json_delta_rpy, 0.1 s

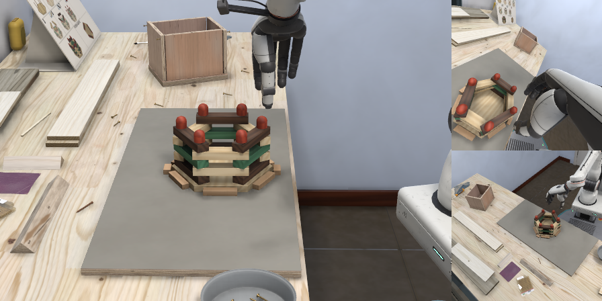R 465 -173 206, 1 0 -100, -16 -99 0, 79, tips 21 17 177, 30 117 178, 6 117 178, -18 118 173, -39 120 155. Base. Camera 829 1246 736, -18 -89 -42, -98 20 -1

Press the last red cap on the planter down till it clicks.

{"arm": {"position": {"x": -6.1, "y": 4.5, "z": 14.7}}}
